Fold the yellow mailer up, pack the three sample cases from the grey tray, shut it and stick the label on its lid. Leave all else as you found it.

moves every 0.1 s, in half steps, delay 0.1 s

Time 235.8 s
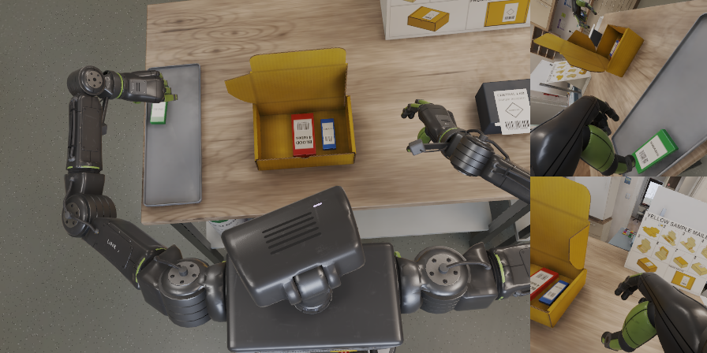C570 R553792378465593512500487599063t515508624i524585625m506586626r490541565l479539560e629746299 L398804413503592539400501504042t515492624i515414625m506457574r490460566l479460559e381769327

L486526508503500502500
hold
hold
hold
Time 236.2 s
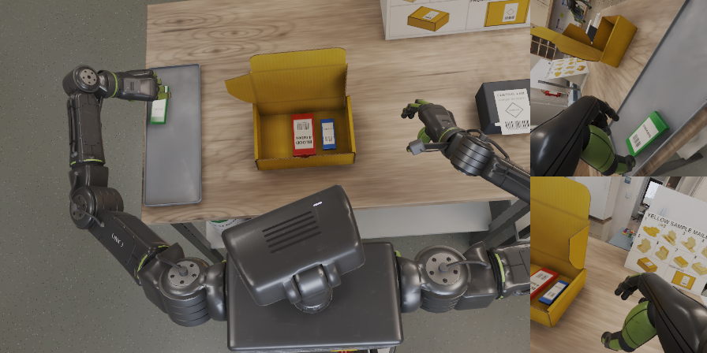C570 R553792378465593512500487599063t515508624i524585625m506586626r490541565l479539560e629746299 L395809415502591541400500504042t515492624i515414625m506457574r490460566l479460559e382770328

L503508499t500496500i500505500
L504518500
L504520500t500496500i500505500
L503520499500498500500t500496500i500505500
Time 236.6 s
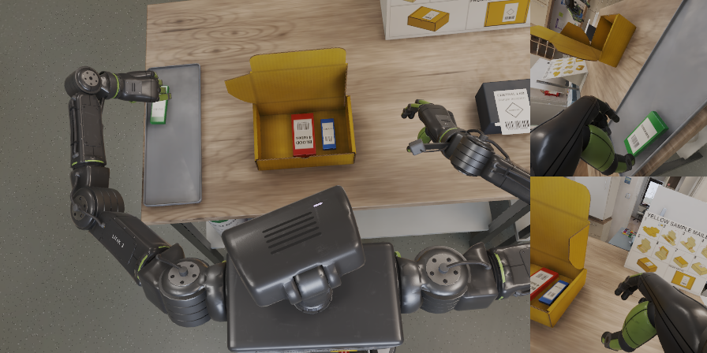C570 R553792378465593512500487599063t515508624i524585625m506586626r490541565l479539560e629746299 L396811416502591541400500504036t515489624i515418625m506457574r490460566l479460559e383771328

L503520499
L504520500t500497500
L503518499t501497500i501505500
L501516498t501488499i501513498m500500497r500500498l500500498
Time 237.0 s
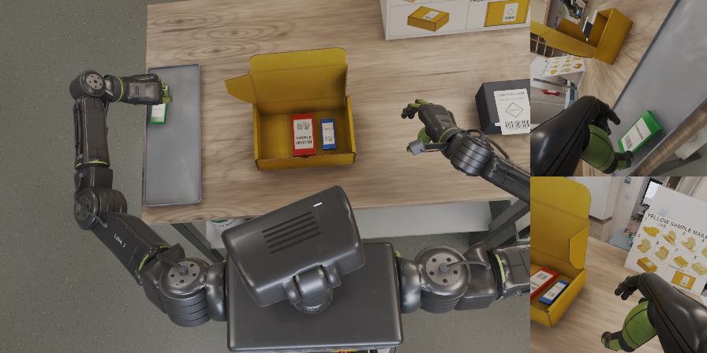C570 R553792378465593512500487599063t515508624i524585625m506586626r490541565l479539560e629746299 L397816416501591540400500503030t515485624i515423625m506457574r490460566l479460559e384773328

L501514498t500499500i500499500m499500500r500499500l500501501
L502514497m500500501r500500501
L500514496r500500501l500500501
L499512497
